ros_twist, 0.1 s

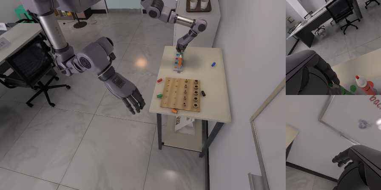R 380 -280 357, 0 0 -100, 100 0 0, 96, tips 15 -12 123, 26 105 124, 5 106 125, -16 106 122, -40 102 103. L 362 425 136, 0 0 -100, 82 58 0, 6, tips 15 -36 124, 21 -57 126, 5 -58 125, -12 -43 56, -28 -40 50. Base. Camera 658 -564 849, -38 51 -77, 87 49 -10

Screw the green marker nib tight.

right_twist: {linear: {x: 0.000, y: 0.000, z: 0.000}, angular: {x: 0.00, y: 0.00, z: 0.00}}
right_gripper: {position: 0.096}
right_thumb: {thumb_x: 0.000, thumb_y: 0.000, thumb_z: 0.000}
right_index: {index_x: 0.000, index_y: 0.000, index_z: 0.000}
right_middle: {middle_x: 0.000, middle_y: 0.000, middle_z: 0.000}
right_ring: {ring_x: 0.000, ring_y: 0.000, ring_z: 0.000}
right_little: {little_x: 0.000, little_y: 0.000, little_z: 0.000}
left_twist: {linear: {x: 0.000, y: 0.000, z: 0.000}, angular: {x: 0.00, y: 0.00, z: 0.14}}
left_gripper: {position: 0.007}
left_thumb: {thumb_x: -0.001, thumb_y: 0.014, thumb_z: -0.008}
left_index: {index_x: 0.000, index_y: 0.000, index_z: 0.000}
left_middle: {middle_x: 0.000, middle_y: 0.000, middle_z: 0.000}
left_ring: {ring_x: 0.000, ring_y: 0.000, ring_z: 0.000}
left_little: {little_x: 0.000, little_y: 0.000, little_z: 0.000}
cmd_vel: {linear: {x: 0.000, y: 0.000}, angular: {z: 0.00}}
